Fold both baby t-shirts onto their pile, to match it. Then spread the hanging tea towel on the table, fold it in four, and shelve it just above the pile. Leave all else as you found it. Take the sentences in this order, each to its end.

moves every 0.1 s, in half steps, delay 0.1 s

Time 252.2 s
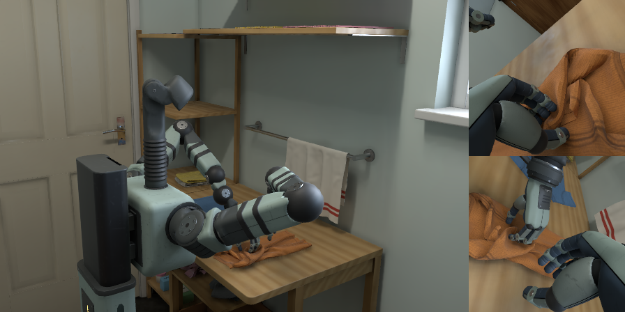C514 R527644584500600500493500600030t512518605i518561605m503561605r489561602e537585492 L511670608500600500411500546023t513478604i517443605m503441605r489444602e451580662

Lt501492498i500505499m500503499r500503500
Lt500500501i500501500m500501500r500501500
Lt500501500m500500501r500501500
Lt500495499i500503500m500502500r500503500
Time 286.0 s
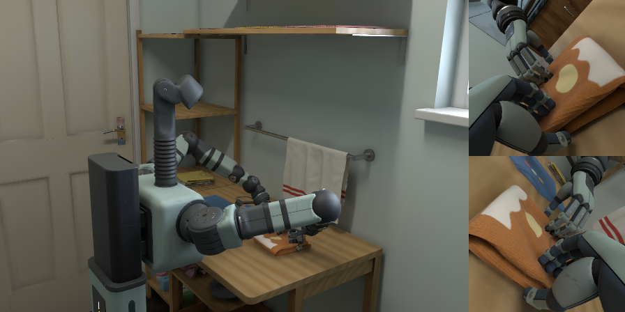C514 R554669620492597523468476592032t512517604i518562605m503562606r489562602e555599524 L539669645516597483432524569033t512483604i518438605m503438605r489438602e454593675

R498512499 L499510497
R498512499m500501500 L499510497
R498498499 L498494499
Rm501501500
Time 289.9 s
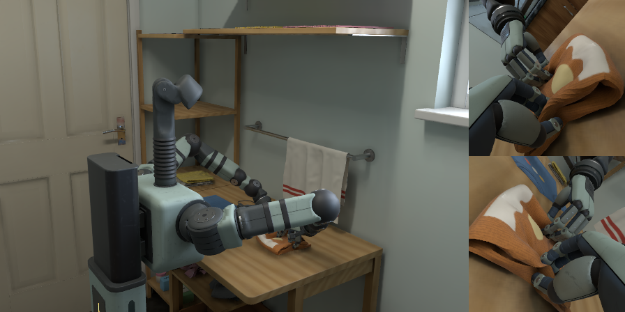C514 R553671622493597523468476592003t514535602i518551605m504550604r490549603e555600526 L541672643517597483432524569003t513465602i517449605m504450604r489452603e457595674

Ri499487496 Lm500505498r500503499
Li499513495
Rt501515494r500497499 Li500513495m500506498
R498502499m500495498 L498500499500500500500t502484493
R498496499499500502500r500496500 L498496499498500499500
R499490497501500503500t501516493i498487495m500494498 L498490499
R499484497 L497484501498500499500
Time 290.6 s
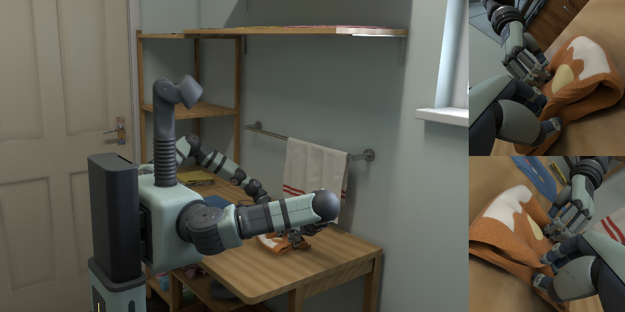C514 R553671622492597523468475592002t514535602i519551606m504550604r489548603e555600526 L541672643517597482433525569003t514465602i518449605m503450605r489452603e456595674

R498480499502500501500i499486495 L498478499
R498478499504500501500r500498499 L498476499497500497500
R498478499 L498476499
R498478499504500501500 L497478501497500497500
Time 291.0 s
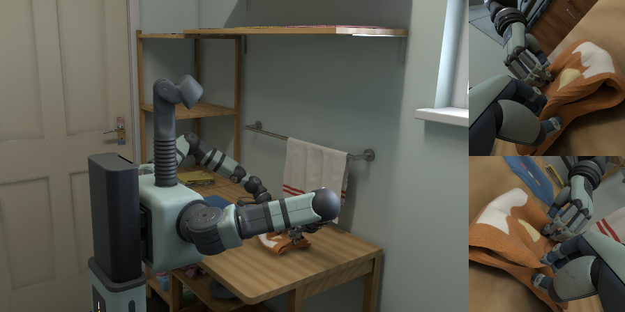C514 R553667622491596525469474591002t513535603i518550606m504549604r489546603e555599525 L541668643518596481433527569003t514465602i518449605m503450605r489453603e455593675

R498478499m500494498 L497478501i499514495
R499478497504500501500 L497478501499500497500
R499478497t501517493r500498499 L498478499499500497500
R501482498502500501500i498486494 L498480499r501502499
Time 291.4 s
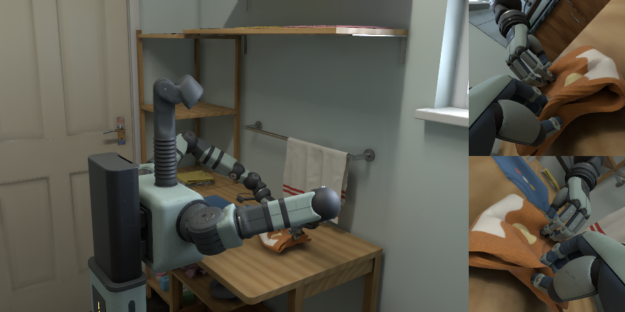C514 R553663622490596527469471591002t514535603i519550606m503549605r489546603e555597523 L540664643520596479433529569003t514465602i518449606m503450605r489453603e453592675

R500484500502500501500 L498482499498500499500
R500488500i499485494m500493497 L498486499498500499500
R498492499t502518492r501498500 L498492499
hold
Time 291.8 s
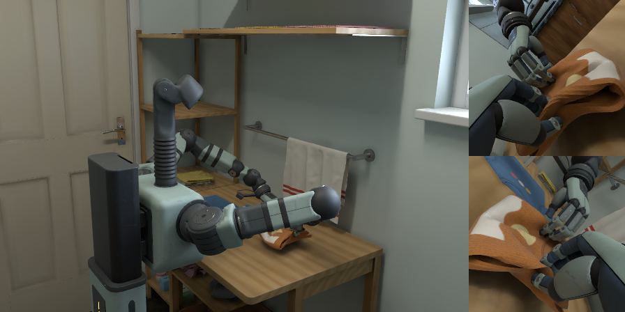C514 R553660622489595528469470590002t513535603i517550606m503549605r489545602e554596522 L540660643521595478434530568003t514465602i518449606m503450605r490453603e452591675

hold
hold
Rr500498499 Lt501484493
hold
hold
Lr500502500
Lm501506498
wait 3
Lr500502499
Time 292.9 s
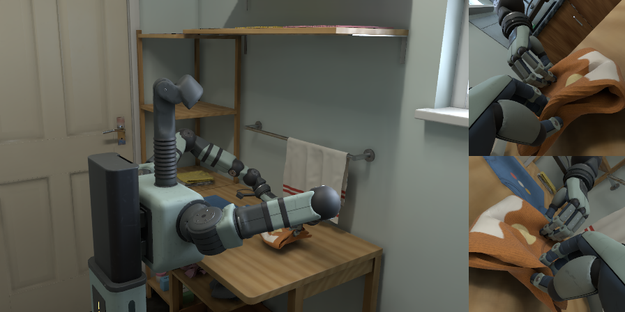C514 R553659622489595528469470590002t514535603i519550606m503549605r489544603e554596522 L540660643521595478434530568003t514465603i518449606m504451605r489454603e452590675

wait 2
R497494503 L497494503
R495488509 L494488511
R490482516 L492482516
R489480520 L489480520
R488478521 L488478521498502499500
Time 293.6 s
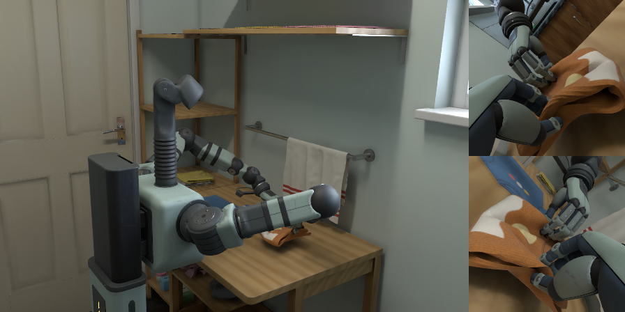C514 R553657624489595528469470590002t514535603i519550606m503549605r489544603e554595523 L540658645521595478434530568003t514465603i518449606m504451605r489454603e450590675

R488478521502502501500 L490478524
R487478525 L489480526
R488480528501502498500 L486482527
R488484530501502498500 L486484529502502501500
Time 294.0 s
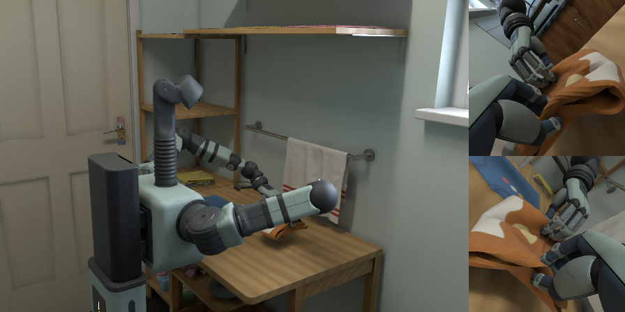C514 R550653629489595529470469590002t514535603i519550606m503549605r489544603e553593527 L538654650521595477434531569003t514465603i518449606m504451605r489454603e447589676

R486490529500502500500 L487488532
R485494531500502500500 L487494532500502500500
R485494533 L486496533
R484494535500502500500 L486496535500502500500
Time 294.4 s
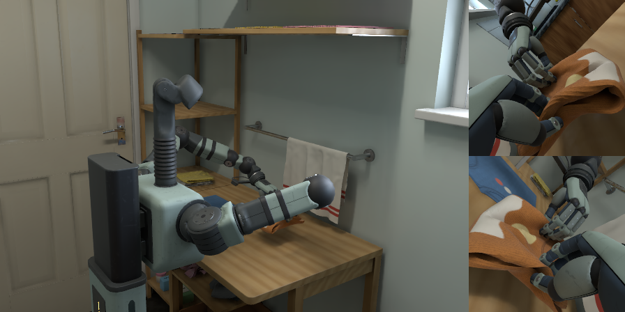C514 R548651636490595529471470591002t514535603i519550606m503549605r489544603e552592533 L535652657520595477435531570003t514465603i518449606m504451605r489454603e445588677

R484494535500504500500 L486494535500504500500
R484494535e497508533 L486494535
R484496535 L485496537500502500500
R486496535503502499500 L485496537
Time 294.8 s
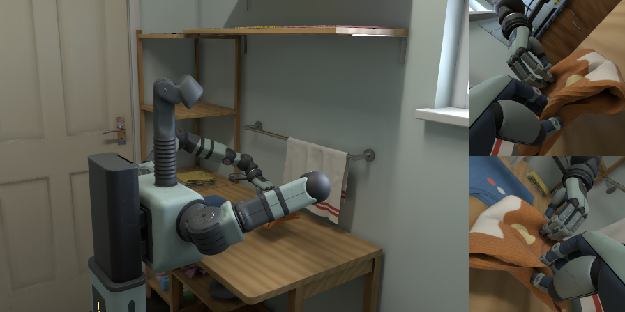C514 R544650643490595528472470591002t514535603i519550606m503549605r489544603e551592540 L532651665520595477437531571003t514465603i518449606m504451605r489454603e443590678

R483494537501504498500 L485496537500502500500
R483494537 L485494537
R483496537500502500500 L485496537500502500500
R484498535502502501500 L486498535500502500500
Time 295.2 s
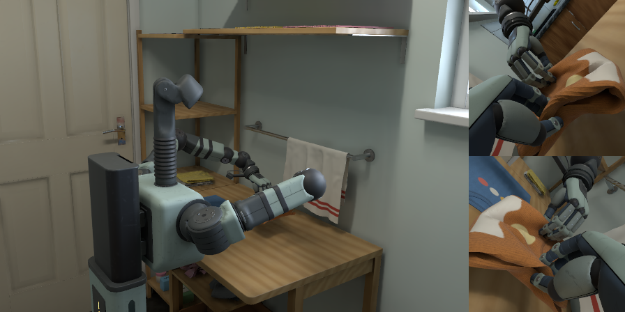C514 R541649652491595529474470592002t514535603i519550606m503549605r489544603e549592547 L530650673520595476437531572003t514465603i518449606m504451605r489454603e442591679

R486496535 L488498536500504500500
R486496535501502498500 L488496536
R485496533500504500500 L488496534
R485496531 L486496533500502500500
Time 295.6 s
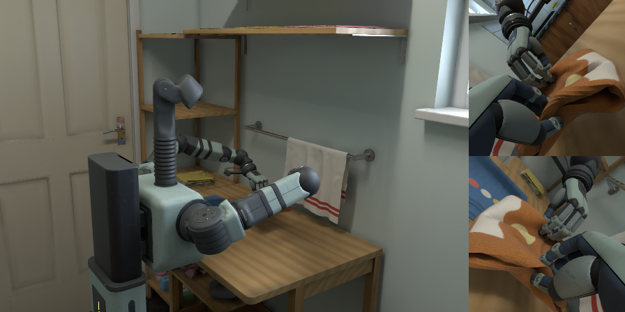C514 R538649660492595529475470592002t514535603i519550606m503549605r489544603e547592555 L527650682519595476439531573003t514465603i518449606m504451605r489454603e442594680

R487496532 L487498532
R488498530501502498500 L490498530
R488498528 L490498528503502499500
R489498526 L490498524
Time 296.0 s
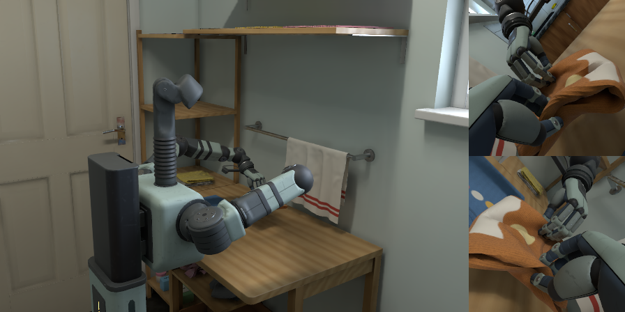C514 R535649667492595529477470592002t514535603i519550606m503549605r489544603e543593561 L524650689519595475440531574003t514465603i518449606m504451605r489454603e443598681

R490498524502502501500 L490496522500502500500
R491498520 L492498523
R492498518500502500500 L494498519
R494498513 L494498511
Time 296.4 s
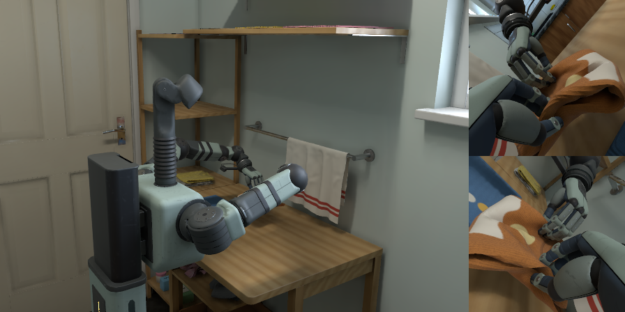C514 R534649672492595529478469593002t514535603i519550606m503549605r489544603e540594567 L523650694519595475441531574002t514465603i518449606m504451605r489454603e444601681

hold
hold
hold
hold
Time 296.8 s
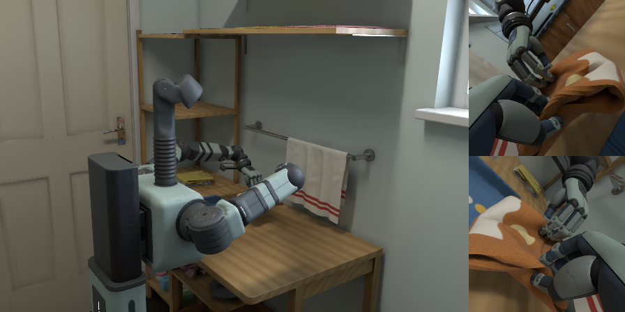C514 R533649675492595529478470593002t514535603i519550606m503549605r489544603e539595569 L522650697519595475441531575002t514465603i518449606m504451605r489454603e445602682

hold
R499498496 L499498496
R500498494
hold
hold
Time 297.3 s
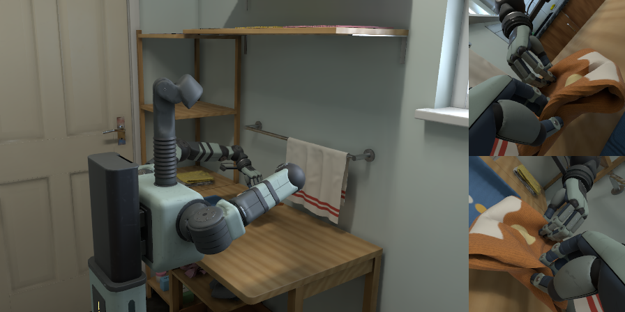C514 R533649674492595529478470593002t514535603i519550606m503549605r489544603e539594568 L522650697519595475441531574002t514465603i518449606m504451605r489454603e445602681

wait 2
B500502500
B501507500
B502514501
B502522502
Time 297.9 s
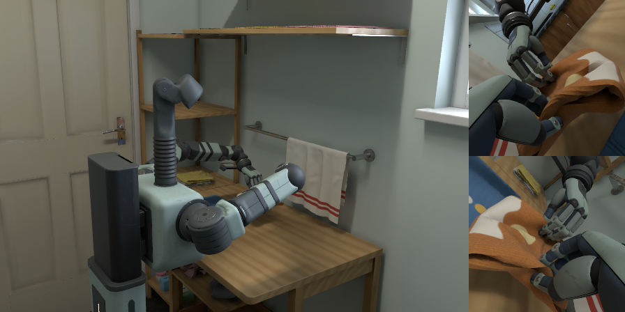C514 R532648675492595529478470593002t514535603i519550606m503549605r489544603e539594569 L522650697519595476441531575002t514465603i518449606m504451605r489454603e445602682

B502530502
B503536502
B504542503
B505547504
